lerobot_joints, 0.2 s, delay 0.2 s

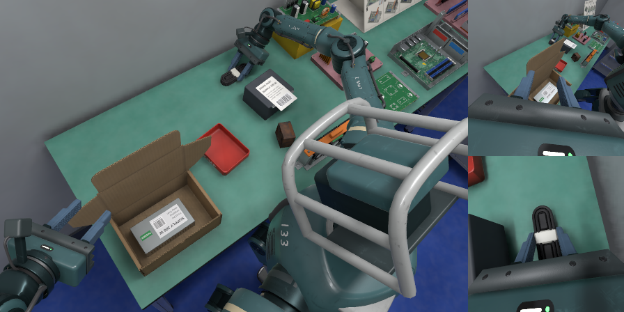R joints 85 57 -111 47 -35 73 -100, 538 -438 19, 16 58 -80, 96 -27 0, 42. L joints 55 50 -2 106 -67 98 -21, 418 236 361, 23 -84 -49, -96 -27 0, 46. Torso joints 377. Base. Camera 145 281 970, 20 -42 -89, -82 -57 9
{"right_j1.pos": 85.3, "right_j2.pos": 57.5, "right_j3.pos": -110.6, "right_j4.pos": 47.2, "right_j5.pos": -35.3, "right_j6.pos": 72.8, "right_j7.pos": -99.5, "right_grip.pos": 38, "left_j1.pos": 55.3, "left_j2.pos": 49.6, "left_j3.pos": -2.3, "left_j4.pos": 105.6, "left_j5.pos": -67.2, "left_j6.pos": 97.8, "left_j7.pos": -20.7, "left_grip.pos": 42, "t1.pos": 376.6, "forward.pos": 0.0, "left.pos": 0.0, "turn_left.pos": 0.0}

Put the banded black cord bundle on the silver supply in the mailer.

{"right_j1.pos": 88.9, "right_j2.pos": 59.1, "right_j3.pos": -110.5, "right_j4.pos": 50.1, "right_j5.pos": -37.4, "right_j6.pos": 74.2, "right_j7.pos": -96.5, "right_grip.pos": 27, "left_j1.pos": 55.3, "left_j2.pos": 49.7, "left_j3.pos": -2.2, "left_j4.pos": 105.6, "left_j5.pos": -67.2, "left_j6.pos": 97.8, "left_j7.pos": -20.7, "left_grip.pos": 42, "t1.pos": 376.6, "forward.pos": 0.1, "left.pos": 0.0, "turn_left.pos": 0.0}
